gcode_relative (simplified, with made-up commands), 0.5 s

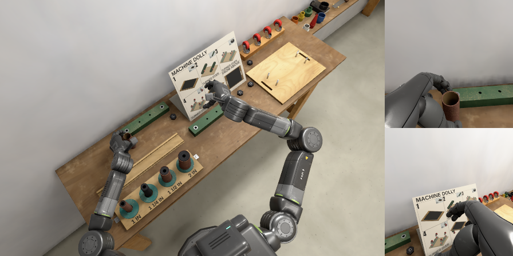R 590 -310 310, 49 30 -82, 71 -68 17, 74, tips 15 2 124, 24 91 125, 6 91 125, -10 40 66, -22 39 60. L 724 51 95, 33 -50 -80, -93 -34 -17, 59, tips 15 -9 124, 24 -83 125, 7 -84 125, -10 -40 66, -22 -39 60. Base. Camera 99 62 1200, 40 -24 -89, -55 -83 -3

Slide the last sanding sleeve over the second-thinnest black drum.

T1 G91 G1 X0.0 Y0.0 Z0.0 A0.0 B0.0 C0.0 S74.5
T2 G91 G1 X0.0 Y0.0 Z0.0 A0.0 B0.0 C0.0 S28.4
T2 M100 (thumb) 0.0 -16.0 0.2
T2 M100 (index) 0.1 16.9 0.2
T2 M100 (middle) 0.0 18.3 0.1
